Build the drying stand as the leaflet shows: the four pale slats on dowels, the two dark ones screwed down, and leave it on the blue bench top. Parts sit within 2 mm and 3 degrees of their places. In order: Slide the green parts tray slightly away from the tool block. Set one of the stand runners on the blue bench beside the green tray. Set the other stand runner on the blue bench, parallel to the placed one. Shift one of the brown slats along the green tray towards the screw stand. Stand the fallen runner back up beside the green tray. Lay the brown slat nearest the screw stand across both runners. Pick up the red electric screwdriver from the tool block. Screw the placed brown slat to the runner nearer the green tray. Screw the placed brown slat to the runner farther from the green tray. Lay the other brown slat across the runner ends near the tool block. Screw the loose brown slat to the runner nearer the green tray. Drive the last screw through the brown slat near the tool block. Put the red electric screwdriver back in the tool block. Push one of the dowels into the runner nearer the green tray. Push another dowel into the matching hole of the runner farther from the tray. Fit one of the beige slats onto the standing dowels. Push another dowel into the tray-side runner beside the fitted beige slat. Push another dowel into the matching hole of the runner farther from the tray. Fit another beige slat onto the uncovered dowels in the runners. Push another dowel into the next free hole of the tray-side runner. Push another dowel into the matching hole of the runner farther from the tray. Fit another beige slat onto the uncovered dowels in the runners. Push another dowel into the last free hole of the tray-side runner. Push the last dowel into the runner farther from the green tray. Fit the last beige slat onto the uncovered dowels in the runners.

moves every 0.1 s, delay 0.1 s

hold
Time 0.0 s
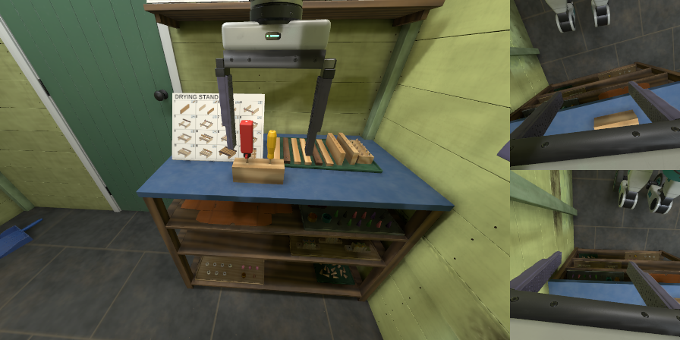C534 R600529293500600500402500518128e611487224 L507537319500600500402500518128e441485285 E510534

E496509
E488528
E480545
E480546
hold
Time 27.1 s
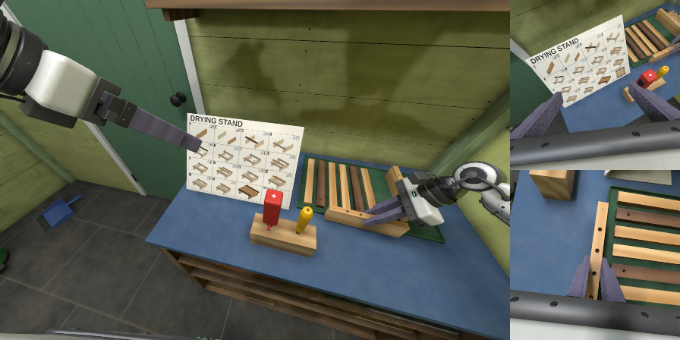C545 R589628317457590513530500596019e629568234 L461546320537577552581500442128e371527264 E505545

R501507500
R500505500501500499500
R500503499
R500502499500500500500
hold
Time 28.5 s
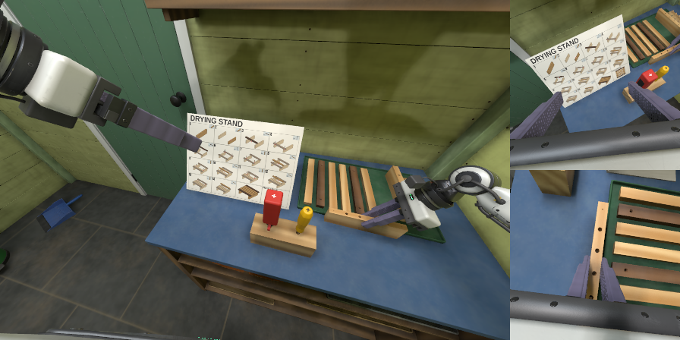C545 R590631317458590513529500596032e629569234 L461546320537577552581500442128e371527264 E505545

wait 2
R500498500
R500493500
R500487500
R500482500
R500482500
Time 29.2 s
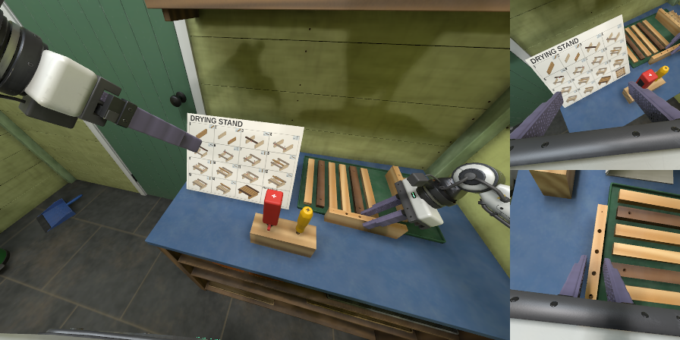C545 R590627317458590513528500596032e629567234 L461546320537577552581500442128e371527264 E505545

R500489500
hold
hold
R506494506500512501493
R514489512500524501500
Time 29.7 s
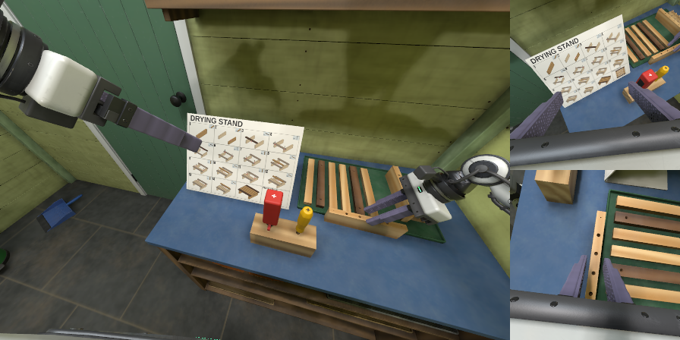C545 R590623317458590513529500596032e630566234 L461546320537577552581500442128e371527264 E505545

R527489519501529501500
R537492526501530501500
R540496528501531501500
R538497527501531501500
R538496526501531500500
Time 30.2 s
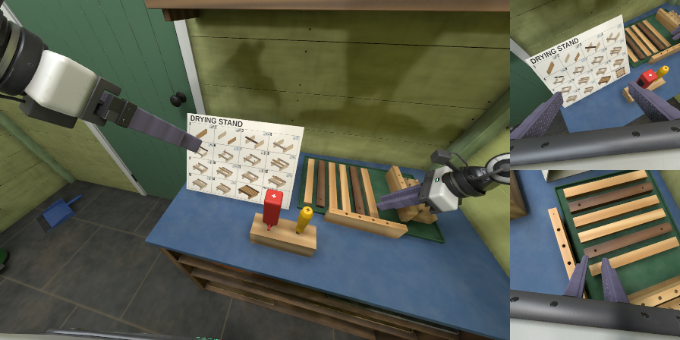C545 R607618330470589535577500564025e632562231 L461546320537577552581500442128e371527264 E505545

R538496525502531500500
R538498524502532500500
R539498524501532500500
R540499525501531500500
R540501524502530500500
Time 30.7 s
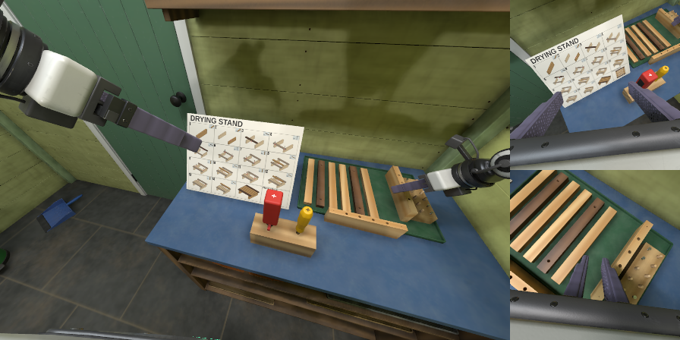C545 R626617342492588547599500516025e631563235 L461546320537577552581500442128e371527264 E505545

R530507517502527499500
R517511509501523499500
R507509503501514499500
hold
hold
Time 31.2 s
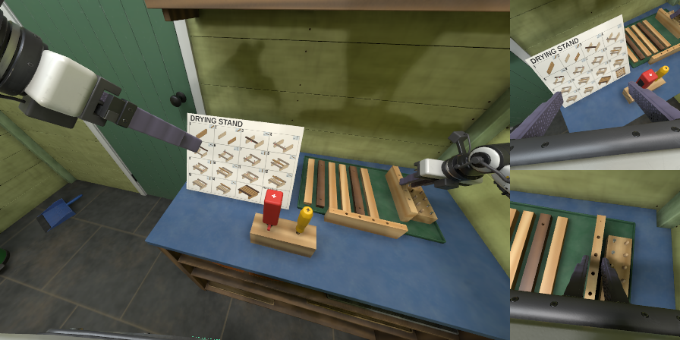C545 R640620349514587548596500471025e627567242 L461546320537577552581500442128e371527264 E505545

hold
R498509500
R497518500499500501500
R498522500
R499519500500500500500
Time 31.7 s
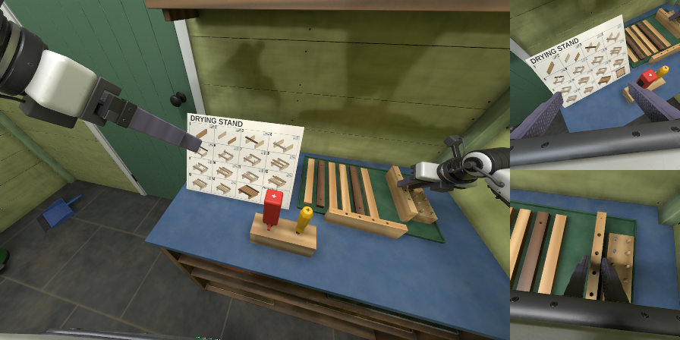C545 R639624349514587548596500471025e626569242 L461546320537577552581500442128e371527264 E505545

R499512500
hold
hold
hold
R500500500500500500475
hold
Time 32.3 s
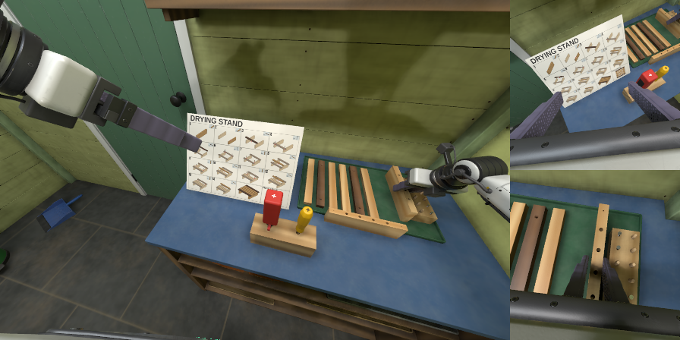C545 R639629350514587548596500471026e625570242 L461546320537577552581500442128e371527264 E505545

hold
hold
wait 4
R500485499
R499470498500499500500
R495462494500495500500
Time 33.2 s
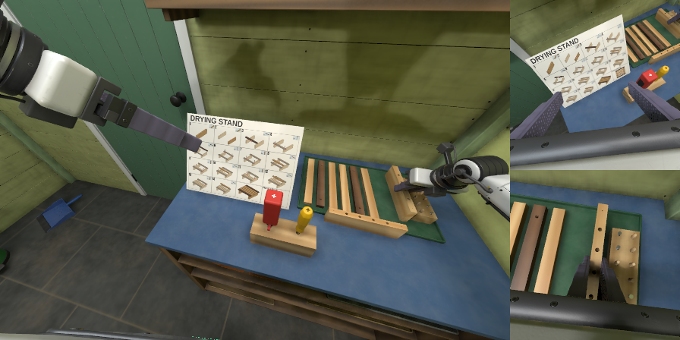C545 R639627349514587547596500471020e626570242 L461546320537577552581500442128e371527264 E505545

R489463488500490500500
R483472482500485500500
R479484476500482500500
R475493470500481500500
R471497464500481501500
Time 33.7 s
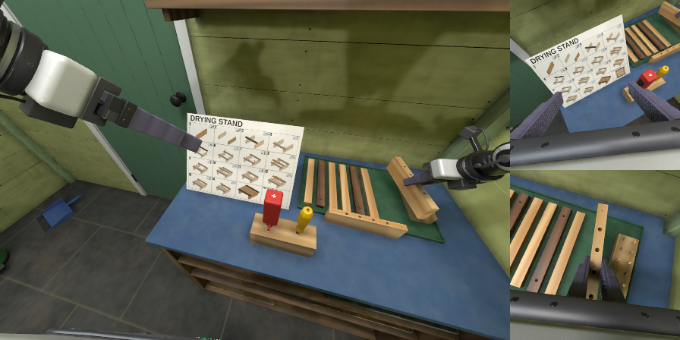C545 R631611340503587550600500495020e633559230 L461546320537577552581500442128e371527264 E505545

R469499462500481501500
R469500462500481500500
R469500462500481500500
R469500461499480501500
R469499461499480501500
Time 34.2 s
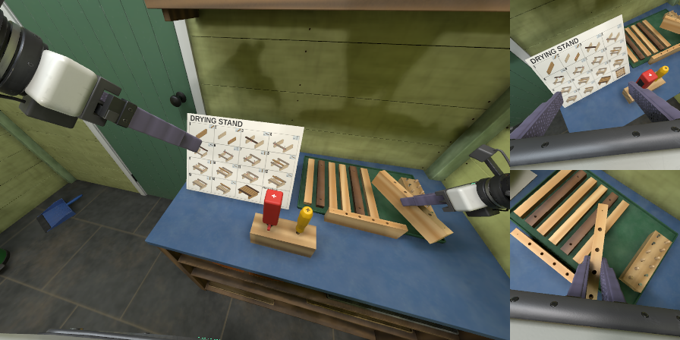C545 R615611321487587548596499527020e637540216 L461546320537577552581500442128e371527264 E505545

R469499461500481500500
R470500461500481500500
R470500461500481501500
R470500460499481501500
R471499460499481500500
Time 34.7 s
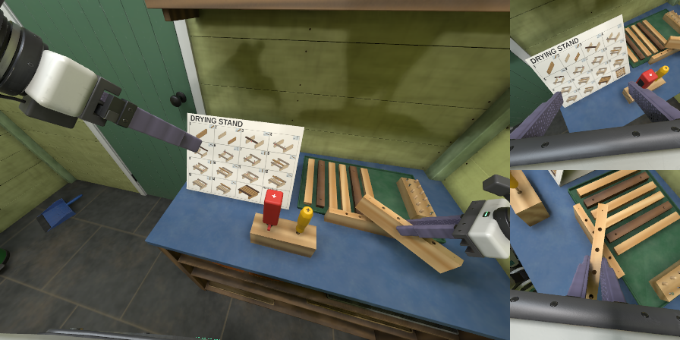C545 R598610300470587540580500560020e634518208 L461546320537577552581500442128e371527264 E505545

R470499460500481500500
R471501461500481500500
R474504464500481500500
R477508469499481500500
R482517475499481500500
